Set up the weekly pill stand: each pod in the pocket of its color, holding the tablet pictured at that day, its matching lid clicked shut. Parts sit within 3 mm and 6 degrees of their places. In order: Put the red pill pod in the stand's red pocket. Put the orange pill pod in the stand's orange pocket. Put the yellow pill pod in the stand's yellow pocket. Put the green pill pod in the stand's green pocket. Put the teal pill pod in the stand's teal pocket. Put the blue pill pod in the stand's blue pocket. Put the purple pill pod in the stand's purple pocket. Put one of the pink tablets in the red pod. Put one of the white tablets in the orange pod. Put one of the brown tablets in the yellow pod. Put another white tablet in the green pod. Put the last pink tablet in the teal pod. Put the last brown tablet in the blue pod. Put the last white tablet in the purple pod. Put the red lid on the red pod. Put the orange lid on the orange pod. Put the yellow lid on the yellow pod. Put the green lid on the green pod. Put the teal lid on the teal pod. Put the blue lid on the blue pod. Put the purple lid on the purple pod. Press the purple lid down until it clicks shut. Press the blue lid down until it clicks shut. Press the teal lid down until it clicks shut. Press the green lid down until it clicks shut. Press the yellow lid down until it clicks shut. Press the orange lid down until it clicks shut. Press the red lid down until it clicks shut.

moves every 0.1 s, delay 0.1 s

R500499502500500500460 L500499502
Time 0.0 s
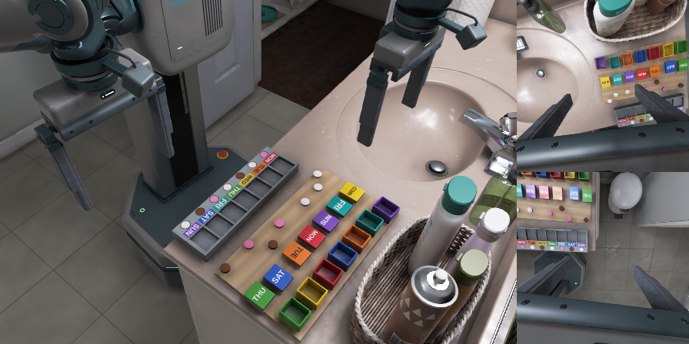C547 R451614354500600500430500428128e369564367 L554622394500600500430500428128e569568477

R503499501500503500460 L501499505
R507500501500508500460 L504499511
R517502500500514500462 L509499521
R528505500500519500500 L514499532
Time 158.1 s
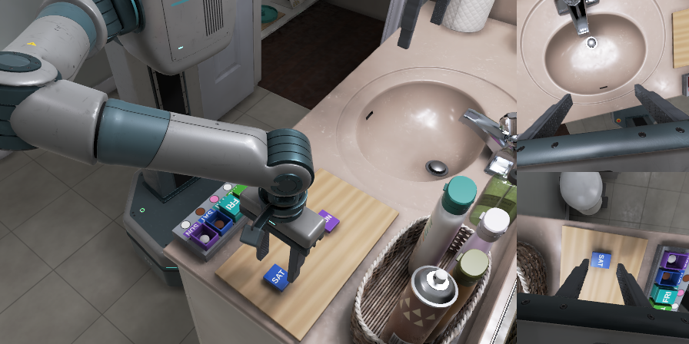C547 R507669348499600501422499563057e425580354 L587622468500600500430500428128e595574550

hold
hold
hold
hold
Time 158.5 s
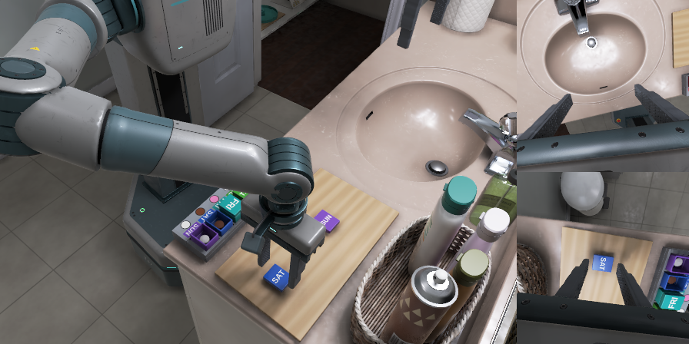C547 R507671347500600500422500563057e425580354 L586622468500600500430500428128e595574550

hold
R500500501
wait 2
R500504501
R500509501
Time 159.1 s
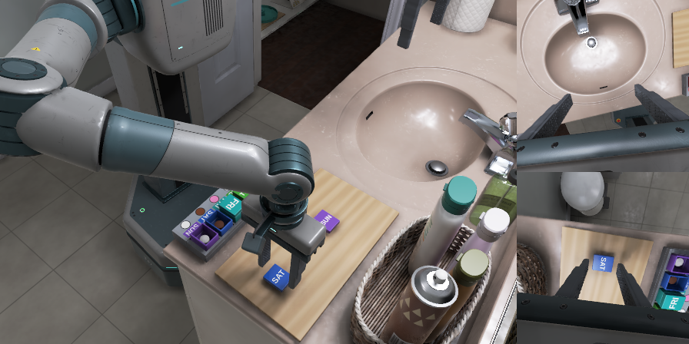C547 R507671348500600500422500563057e425581354 L586622468500600500430500428128e595574550

R499512501
R499512501
R499508501
R499505501
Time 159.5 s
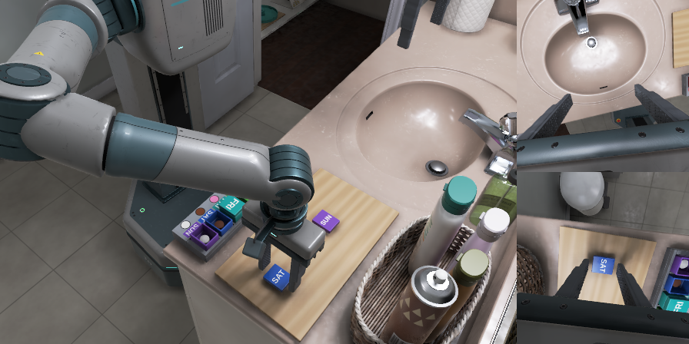C547 R507675348500600500422500563057e426583354 L586622468500600500430500428128e596574550

R500501500
hold
R500499500500500500480
hold
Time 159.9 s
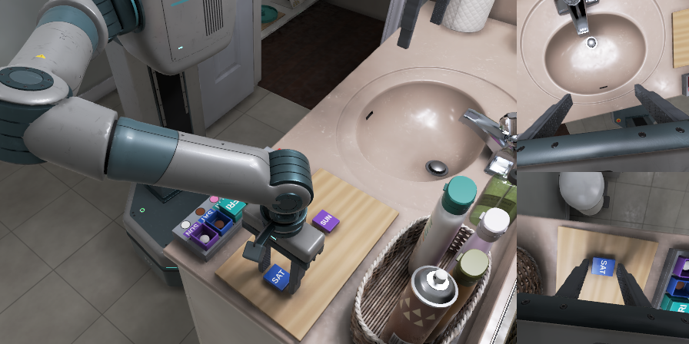C547 R507676348500600500422500563054e426583354 L586622468500600500430500428128e595574550

hold
R499499501
R499499501500500500493
R499499501500500500504
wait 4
R499491500
R498482501e499490502
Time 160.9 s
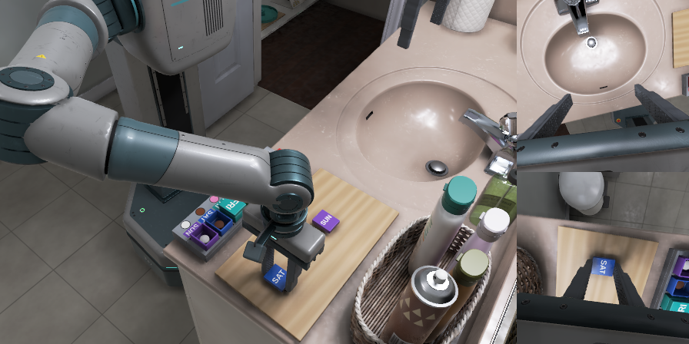C547 R507676348500600500422500563043e426583354 L586622468500600500430500428128e596574550

R493467507e492482503
R486459515e484477504
R473461527500499500500e472478503
R462472538e463483502
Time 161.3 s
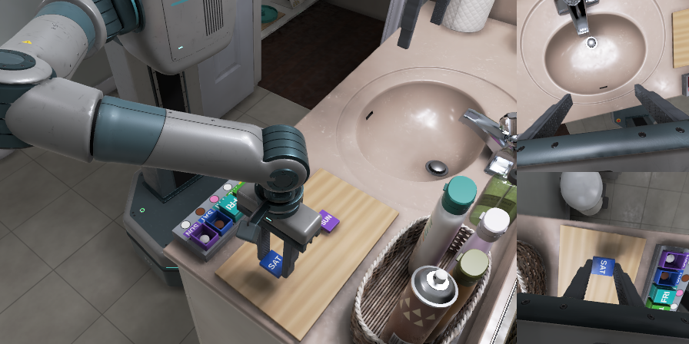C547 R503663352500600500422500563043e420575355 L586622468500600500430500428128e596574550

R454485545500499500500e459489502
R451494548e460495502
R452501547e462501501
R456507544e470503501
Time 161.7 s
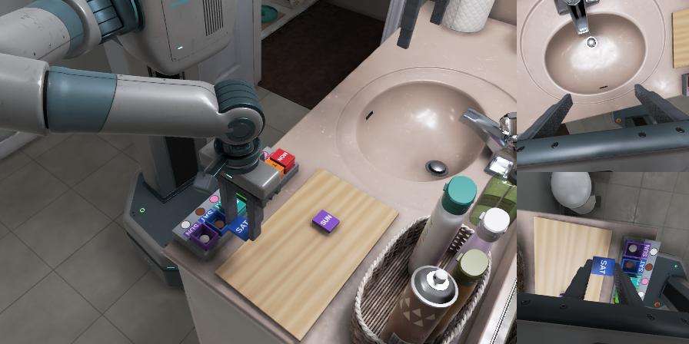C547 R487660368501600499422502562043e404572356 L586622468500600500430500428128e596575550

R469512531
R482515518501499501500
R493511508
R498506503
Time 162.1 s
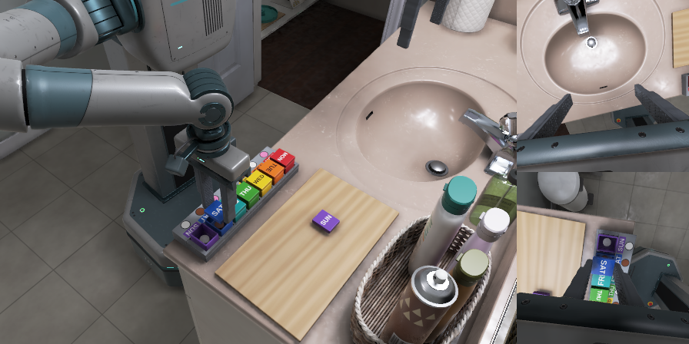C547 R479664376500600500421500561043e399574355 L586622468500600500430500428128e596574550

hold
hold
hold
R499503500
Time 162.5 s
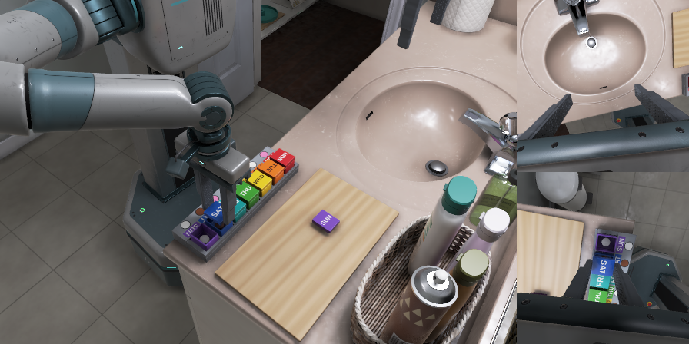C547 R479665376500600500421500561043e399574355 L586622468500600500430500428128e596574550

R499507500500501500500
R499509500
R499509501
R499508501
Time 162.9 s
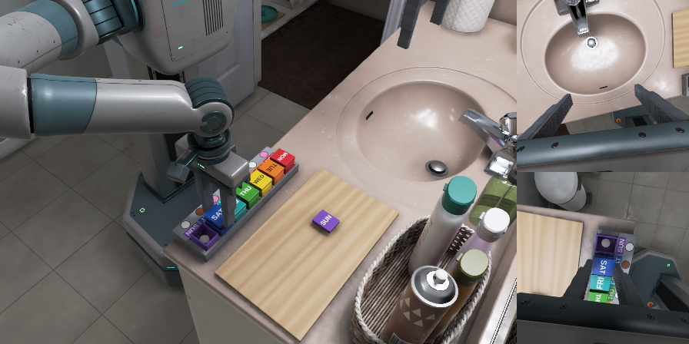C547 R478668376500600500422500562043e400576355 L586622468500600500430500428128e596574550

R499506501
R500504501
hold
hold
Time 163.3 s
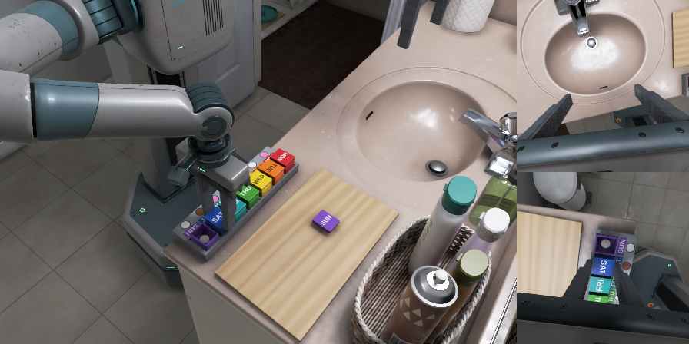C547 R478669376500600500422500562043e400577355 L586622468500600500430500428128e596574550

hold
R499501500500500500511
hold
hold
hold
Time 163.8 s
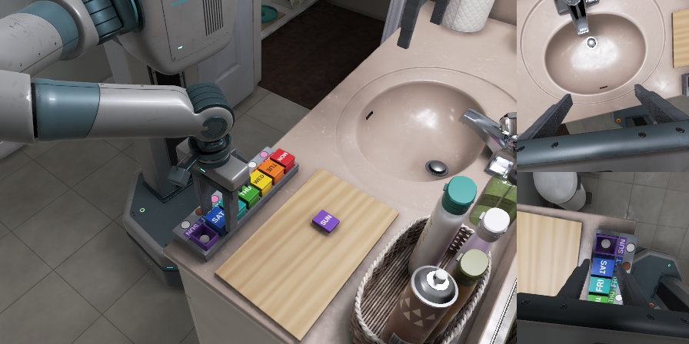C547 R478670376500600500422500562054e400577355 L586622468500600500430500428128e596574550

R499495501
R499489501
R508483502
R524479502e525484503
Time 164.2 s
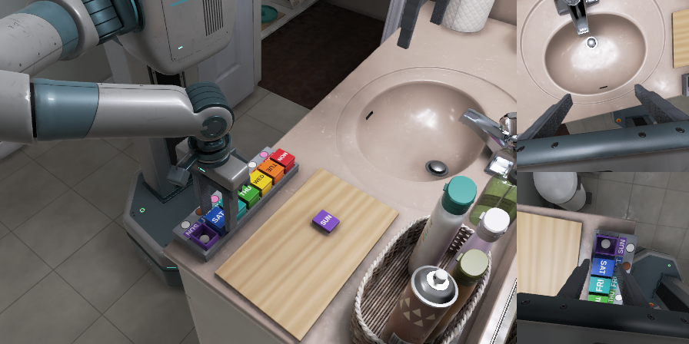C547 R478668376500600500422500562054e400576355 L586622468500600500430500428128e596574550

R543480503500501500500
R557486504500502500500
R564493505500502500503
R567498504500502499500
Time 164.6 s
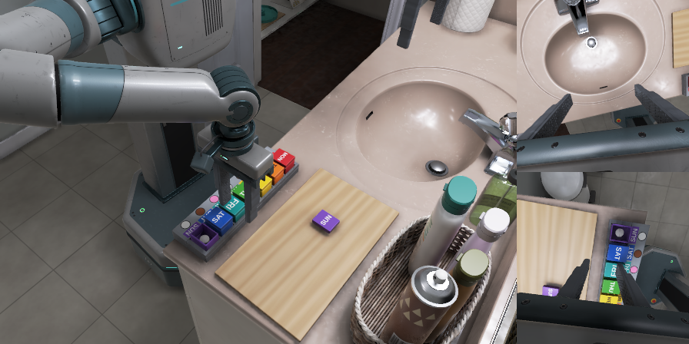C547 R494662377499600500423499563055e418571356 L586622468500600500430500428128e596574550

R568500504500502499500e567499511
R568502504500502499500
R564507504499502499500
R557515504499502499500
